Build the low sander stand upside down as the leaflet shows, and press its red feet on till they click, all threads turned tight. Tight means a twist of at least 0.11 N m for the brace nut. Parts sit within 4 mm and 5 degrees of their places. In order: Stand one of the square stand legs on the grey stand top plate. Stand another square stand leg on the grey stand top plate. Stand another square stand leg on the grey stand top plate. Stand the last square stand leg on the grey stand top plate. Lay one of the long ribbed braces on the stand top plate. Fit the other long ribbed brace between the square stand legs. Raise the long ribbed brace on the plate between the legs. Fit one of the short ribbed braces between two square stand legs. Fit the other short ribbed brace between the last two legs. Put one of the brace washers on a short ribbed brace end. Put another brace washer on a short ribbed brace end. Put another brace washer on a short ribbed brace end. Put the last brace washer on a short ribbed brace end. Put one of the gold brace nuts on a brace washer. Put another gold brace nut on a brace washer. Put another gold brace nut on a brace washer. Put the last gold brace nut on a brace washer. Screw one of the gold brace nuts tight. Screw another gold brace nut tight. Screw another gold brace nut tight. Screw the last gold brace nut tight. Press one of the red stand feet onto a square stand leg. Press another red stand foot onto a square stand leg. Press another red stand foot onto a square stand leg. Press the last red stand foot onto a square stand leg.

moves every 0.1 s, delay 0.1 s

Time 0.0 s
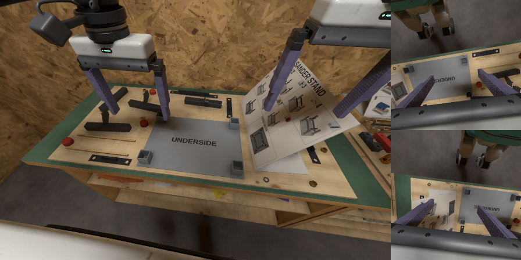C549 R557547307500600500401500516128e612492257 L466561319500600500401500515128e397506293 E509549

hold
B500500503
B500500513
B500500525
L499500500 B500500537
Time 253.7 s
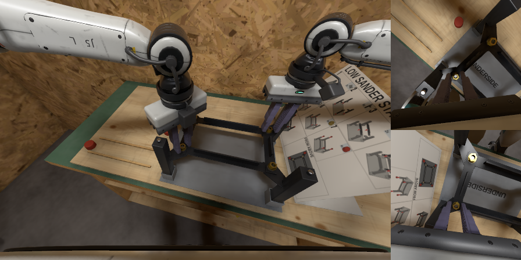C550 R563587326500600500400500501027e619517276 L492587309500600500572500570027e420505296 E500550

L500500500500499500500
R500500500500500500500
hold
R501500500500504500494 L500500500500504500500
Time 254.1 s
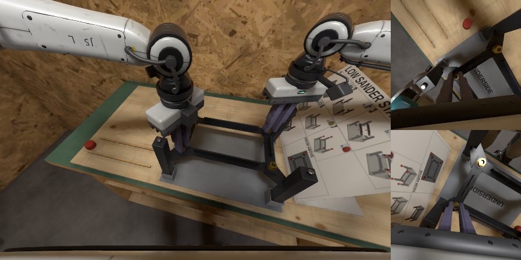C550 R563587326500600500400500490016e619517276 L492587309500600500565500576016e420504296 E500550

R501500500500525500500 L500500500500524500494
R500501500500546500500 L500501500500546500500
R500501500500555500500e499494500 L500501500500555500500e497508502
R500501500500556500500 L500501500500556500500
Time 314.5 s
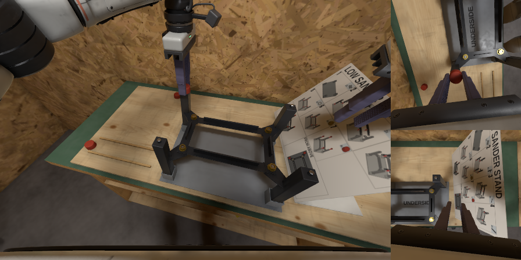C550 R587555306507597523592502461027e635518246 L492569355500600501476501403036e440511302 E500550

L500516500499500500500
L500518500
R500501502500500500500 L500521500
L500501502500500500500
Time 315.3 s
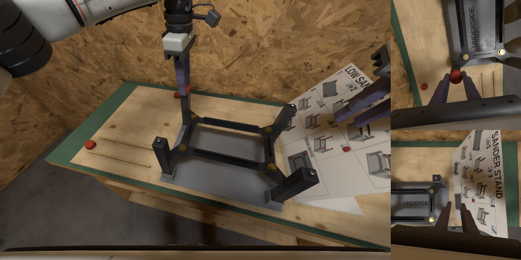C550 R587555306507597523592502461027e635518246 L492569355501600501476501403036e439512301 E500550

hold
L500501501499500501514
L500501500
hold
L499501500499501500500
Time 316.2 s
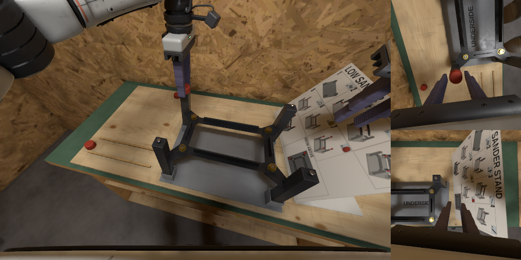C550 R587555306507597523592502461027e635518246 L492570355500600500476500403050e440512301 E500550

L499478501499500501506
L482481496499492501500
L459495490500480501500
L444506488500474500500
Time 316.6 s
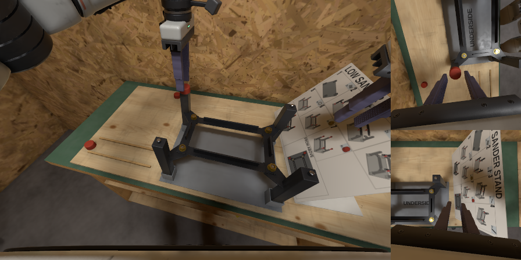C550 R587556306507597523592502461027e635518246 L491564355500600499477499403050e439509300 E500550

L443513487499474500500
L446517487499475500500
L446520487500476501500
L446521488500476501500
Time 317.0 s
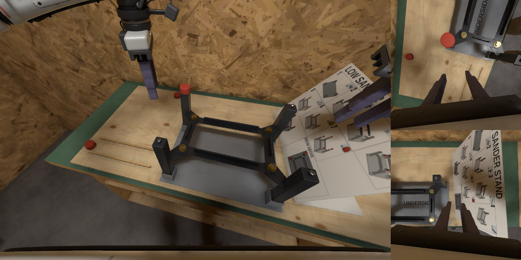C550 R587556306507597523592502461027e635518245 L465568349500600499520500402056e413510296 E500550

L447522488499477500500e459508478
L447524488499477500500
L448524488500477501500
L448525488500477501500
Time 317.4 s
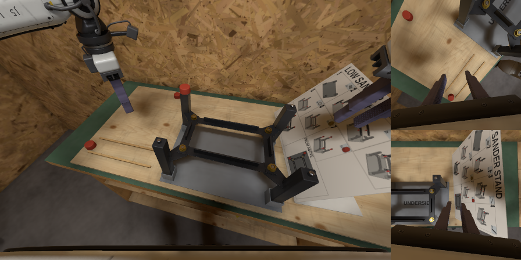C550 R587556306507597523592502461027e635518245 L441578343500600499554500416056e394515286 E500550

L449526488500478500500
L450528488500478500500
L450529489500478501500
L452531489500478501500
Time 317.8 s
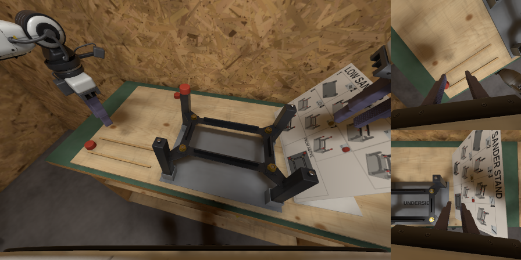C550 R587556306507597523592502461027e635518245 L418590338500600499580500439056e380521273 E500550

L453533489500478500500e485509478
L460530491500481500500e489509483
L471524493500486501500e493509489
L484516496500492501500
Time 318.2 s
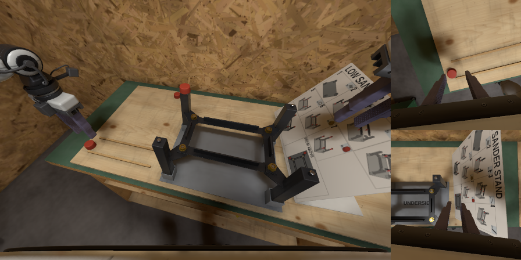C550 R587555306507597523592502461027e635518246 L398604333500600499595500468056e373526264 E500550

L495506499
hold
L500499500500500500500
L500500500
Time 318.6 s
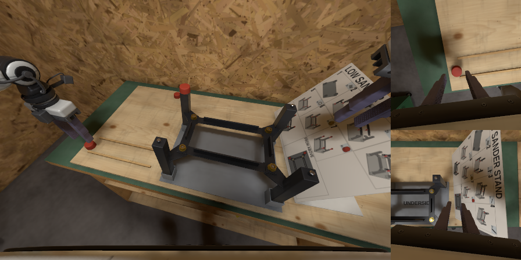C550 R587555306507597523592502461027e635518246 L394608332499600499597501475056e372528262 E500550

L500508500
L501519499501500499500
L501524499
L501522499
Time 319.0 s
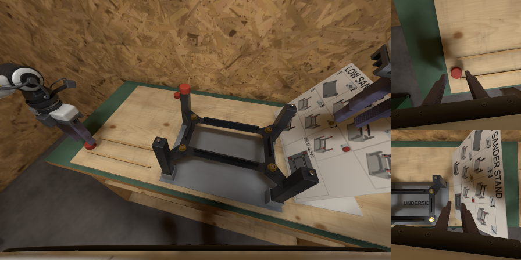C550 R587555306507597523592502461027e635518246 L394613332500600500597500475056e372529262 E500550

L501516501
L500511501
L500506500
hold
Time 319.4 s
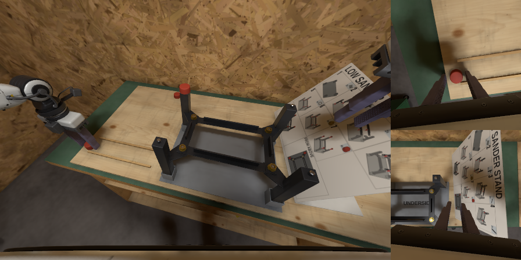C550 R587555306507597523592502461027e635518246 L394620332500600500597500475056e372531263 E500550

hold
L500500500500499500460
L500500500500499500460
L500500500500500500460
L500500500500500500460
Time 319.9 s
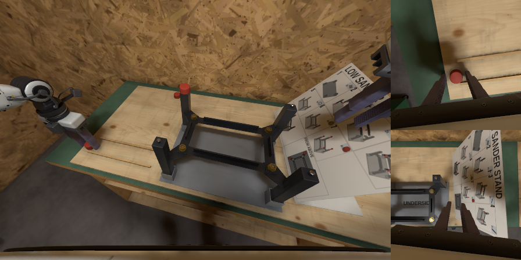C550 R587555306507597523592502461027e635518246 L394620332500600500597500476056e372531263 E500550

L500500500500500500490
L500500500500500500490
L500498500500500500490
L500492500500500500490
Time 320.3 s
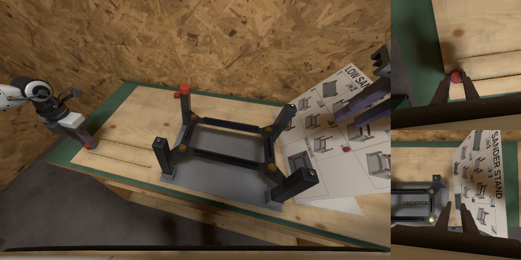C550 R587555306507597523592502461027e635518246 L394620332500600500597500476032e372531263 E500550

L500483500
L500474500
L500472500
L500483500
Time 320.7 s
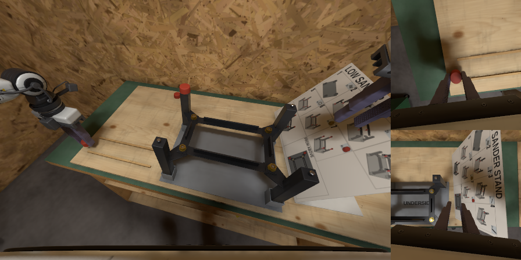C550 R587555306507597523592502461027e635518246 L394615332500600500597500476032e372530262 E500550

hold
hold
hold
hold
L513493495500503500500
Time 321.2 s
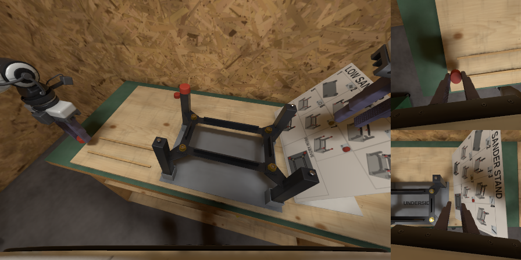C550 R587555306507597523592502461027e635518246 L394609332500600500597500476032e372529261 E500550

L526486490500507500500
L535480486500510501500e500492499
L541476483500513500500e502489502
L544475482499515500500e503488504
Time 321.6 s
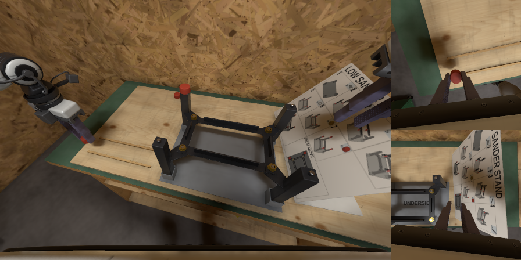C550 R587556306507597523592502461027e635518246 L404603328499600500594501467032e371527261 E500550

L544476482499517499500
L544476483499519499500
L544476482499520500500
L544475482500520500500
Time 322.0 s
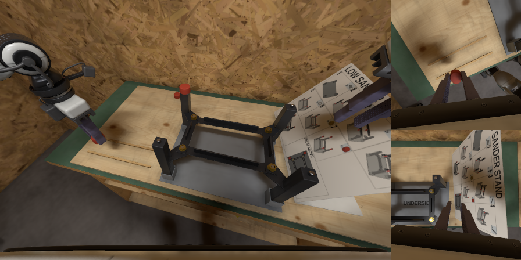C550 R587556306507597523592502461027e635518246 L423592320500600500583500444032e374522264 E500550

L544475482500520499500
L543476482499520499500
L544476483499519500500e519481520
L544476483500518500500e523478520
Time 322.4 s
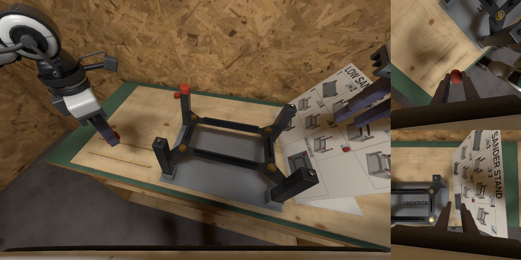C550 R587556306507597523592502461027e635518246 L443581312500600501561501421032e380517272 E500550

L544475482500518500500
L544475482499516499500
L542477484499514499500
L535481486500510499500
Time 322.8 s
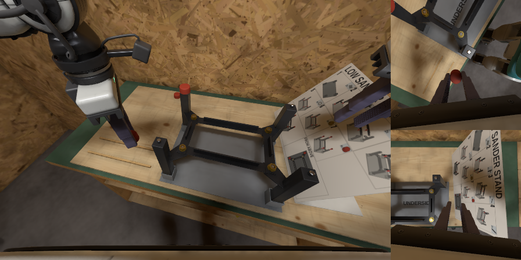C550 R587556306507597523592502461027e635518246 L460571305499600501540501408032e392507281 E500550

L526486489500506500500
L514492495
L504498499500501499500
hold
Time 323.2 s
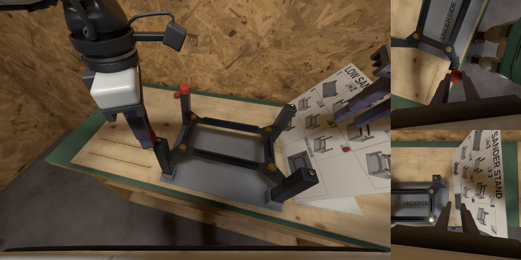C550 R587556306507597523592502461027e635518246 L474564299499600501527501404032e401502286 E500550

hold
L504502502
L509505504
L510506506
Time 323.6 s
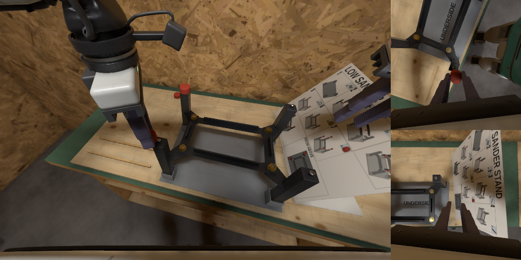C550 R587555306507597523592502461027e635518246 L475564300500600501527501404032e401502286 E500550

L509506505
L505504503
L502503501
L500504500
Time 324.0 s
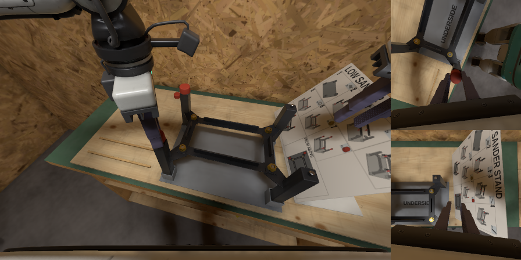C550 R587556306507597523592502461027e635518246 L479566302500600501527501404032e405503289 E500550

L500505500e500499500
L499507500e499499499
L499509500
L499509501
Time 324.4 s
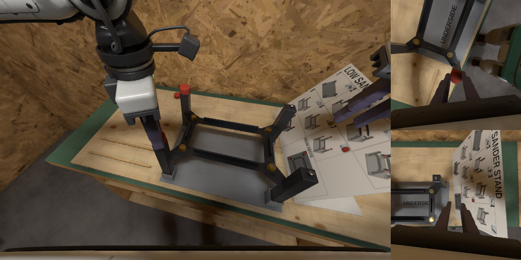C550 R587556306507597523592502461027e635518246 L479568302500600501527501404032e405503289 E500550

hold
hold
hold
hold
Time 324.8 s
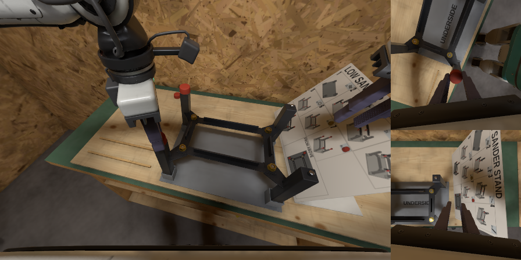C550 R587556306507597523592502461027e635518246 L479569302500600501527501404036e405503289 E500550

L499506501
L499508501
L499510500
L499513501
L499514501
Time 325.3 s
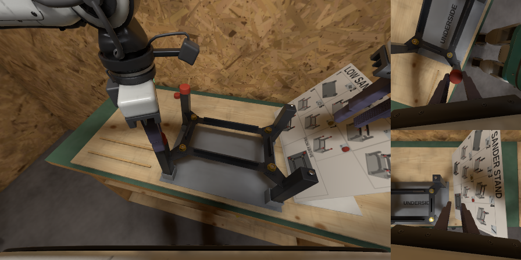C550 R587556306507597523592502461027e635518246 L479569302500600501527501404036e404504289 E500550

L499516501
L500501502500500500500
L499500501
hold
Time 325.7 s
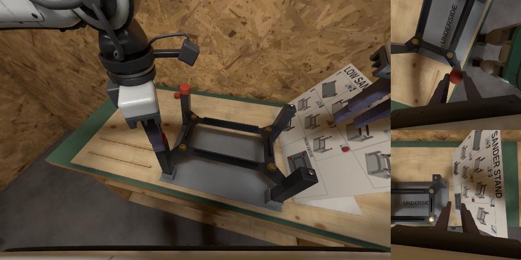C550 R587556306507597523592502461027e635518246 L479570302500600501527501404037e404504289 E500550

hold
hold
hold
L499500501499500501514
hold
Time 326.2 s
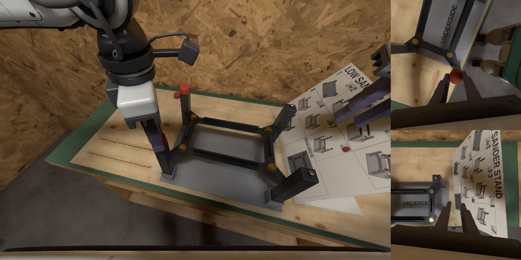C550 R587555306507597523592502461027e635518246 L479569301500600501527501404037e404504289 E500550

hold
hold
R500500500500500500529
R505490503 L500491499
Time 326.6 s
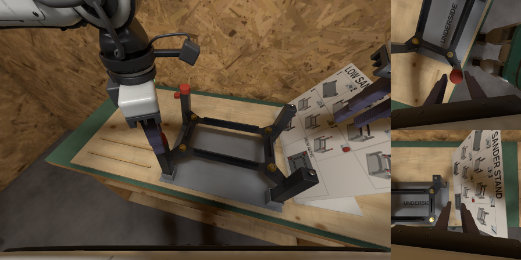C550 R587556306507597523592502461027e635518245 L479570302500600501527501404051e405504289 E500550

R512477508501501499500 L499479500
R523470516 L485479501501497501500
R534469524502502499500 L464488503502492501500
R541474529502502498500 L452493504504488501500
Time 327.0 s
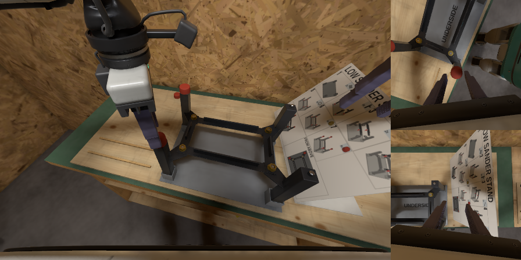C550 R592547310508597523592502461056e634516247 L476563302499600501529501404051e403501287 E500550

R545481531502502498500 L449494504506486501500e462504469
R548488532502502498500 L450493504506484501500e464505466
R550494533503502498500 L450493504506483501500
R549501533503502498500 L450494504507483501500
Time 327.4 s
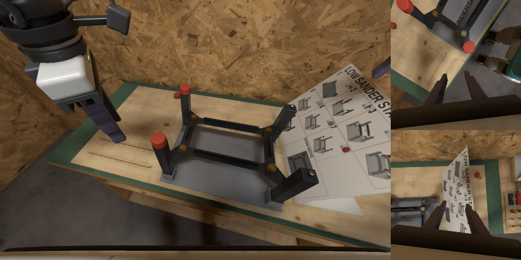C550 R609539321510596525591502458056e633514249 L457561303498600508545508411051e386504273 E500550

R549507534502502497500e496497509 L450494504507483501500
R548514533502501497500e496498509 L450493504506484500500
R546520532503501498500e497502509 L450493504506486500500
R544528530503502498500 L457495503505489500500
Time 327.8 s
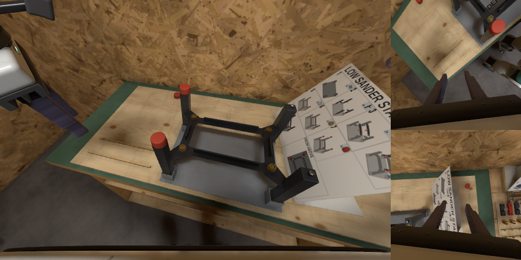C550 R633541337512595527590501456056e632513254 L432557306494598518569517430051e373512257 E500550

R541534528503502497500 L467496503503493500500
R537540525 L481497502501496501500
R533545522502501498500 L493499501
R528549519502502498500
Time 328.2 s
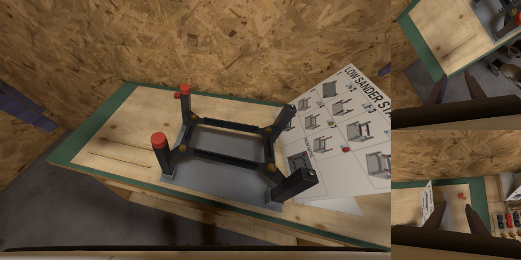C550 R651555349515594530589500454056e630516259 L417555307493597522577520439051e368518248 E500550

R522552516
R518555513502501499500
R515557511
R511558508502500499500
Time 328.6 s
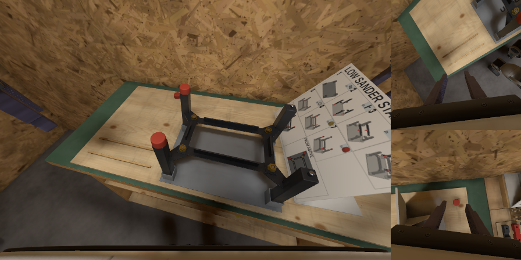C550 R661574356517594531588500452056e629523264 L416555307492597522577520440051e368518248 E500550

R506558505
R504550502501501499500
R502539502
R500523501
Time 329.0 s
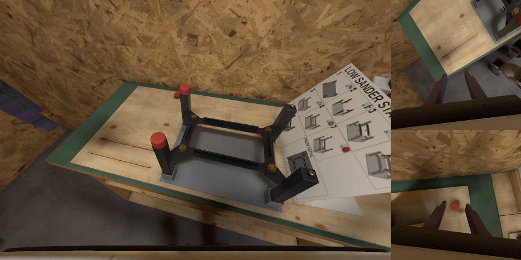C550 R665602359518593532587500452056e628532266 L416555307492597522577520440051e368518248 E500550

R500509500
hold
hold
R500509500
